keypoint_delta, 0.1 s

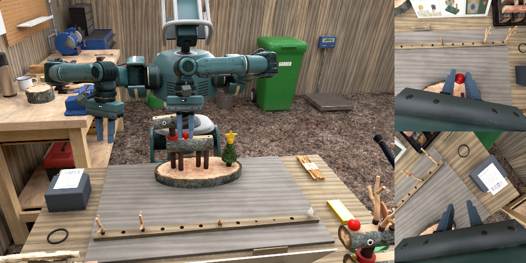R -289 464 856, -7 98 -19, -93 1 36, 30. L -33 446 848, 1 92 -40, -99 7 13, 22. Base. Camera 1556, 0 46 89, 100 -1 0

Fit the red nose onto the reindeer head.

R453512496518500513512500483 L461476527524499498481501504 B500500500
